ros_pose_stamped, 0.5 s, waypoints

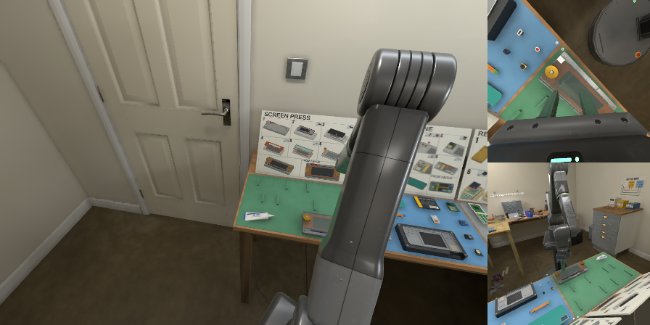R 521 45 80, 0 0 -100, -97 25 0, 39. Base. Camera -99 51 726, 63 46 -63, 59 -81 0
pose: {position: {x: 0.5214, y: 0.0445, z: 0.0795}, orientation: {x: 0.612, y: -0.790, z: -0.002, w: 0.000}}
gripper: {position: 0.0391}
base: {forward: 0.0000, left: 0.0000, turn_left: 0.000}

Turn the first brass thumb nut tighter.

pose: {position: {x: 0.5398, y: 0.0048, z: 0.0779}, orientation: {x: 0.850, y: -0.527, z: 0.000, w: 0.001}}
base: {forward: -0.0001, left: -0.0001, turn_left: 0.000}
